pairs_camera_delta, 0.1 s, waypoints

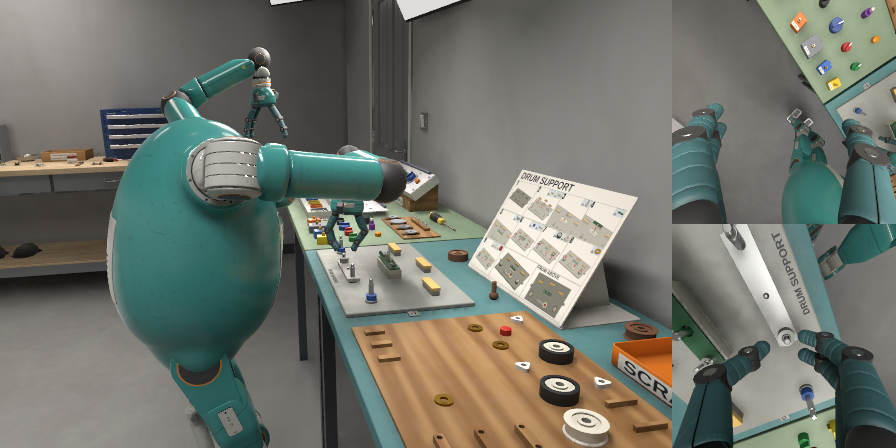R 26 57 1438, -4 98 22, -97 -8 21, 30, tips 0 -24 146, 12 23 147, -12 23 146. L -229 -298 1737, 7 96 27, 86 8 -50, 126, tips 0 75 145, 12 -74 147, -12 -74 147. Base. Camera 469, -2 -97 -24

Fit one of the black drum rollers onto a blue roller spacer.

R: position x=+23 y=-24 z=-41 rotation rx=-0.2 ry=-0.2 rz=-0.4 grip=+4 thumb thumb_x=+0 thumb_y=-4 thumb_z=+0 index index_x=+0 index_y=+4 index_z=+0 middle middle_x=+0 middle_y=+4 middle_z=+0 | L: position x=+1 y=+0 z=+0 | base forward=+0 left=+0 turn_left=+0.0
